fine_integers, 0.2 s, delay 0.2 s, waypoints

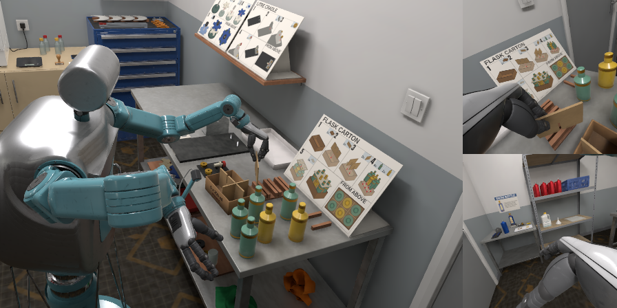R 456 -308 221, 77 -15 -61, -19 -98 0, 96, tips 15 -12 123, 21 106 124, 4 106 125. L 644 270 148, 3 -32 -95, -100 -9 -1, 0, tips 14 -36 124, 21 -49 125, 4 -53 124. Base. Camera 387 -973 872, 11 86 -49, 99 -8 8
45586,-30840,22139,27348,-2568,13372,9600,1502,-1203,12307,2122,10563,12425,404,10632,12533,64442,27040,14754,21460,-19558,3593,13,1409,-3600,12441,2077,-4917,12513,392,-5308,12420,0,0,0

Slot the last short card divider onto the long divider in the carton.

45590,-30842,22133,27309,-2608,13521,9600,1500,-1198,12309,2123,10560,12426,403,10630,12534,63307,26850,16103,19695,-21165,3178,0,1604,-4829,11985,2016,-4602,12315,403,-5172,12363,-3,-7,0
